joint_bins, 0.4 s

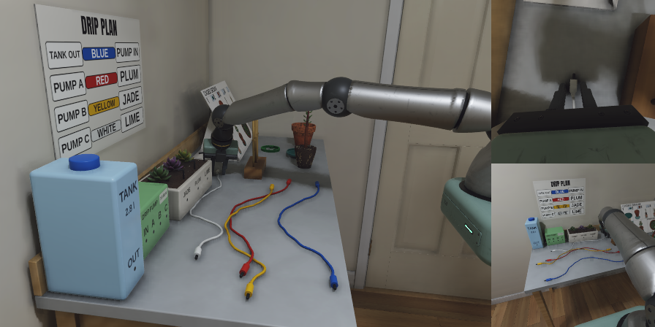R joints 12 81 -22 32 3 52 61, 772 -313 16, 17 -38 -91, -96 -27 -7, 28. Torso joints 552. Base. Camera 498 887 435, 14 -94 -30, -99 -15 2

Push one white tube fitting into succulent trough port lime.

128 128 128 128 128 128 128 0 128 128 128 128
